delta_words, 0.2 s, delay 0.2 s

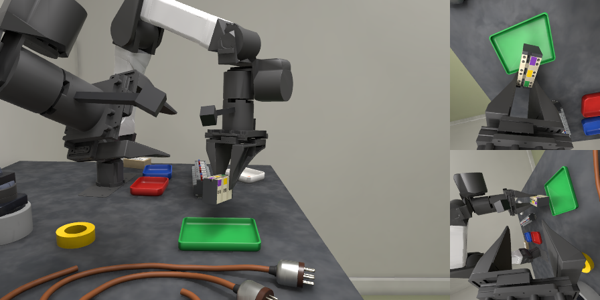R -80 73 467, 53 44 72, -8 88 -47, 60. L 4 176 581, 0 99 -11, -87 5 49, 24. Camera 264, 1 20 98, 100 -3 0

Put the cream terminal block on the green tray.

R left 5 up 10 near 36 tipaway 0 L right 3 down 14 near 16 tipaway 6 tipright 1 close 5
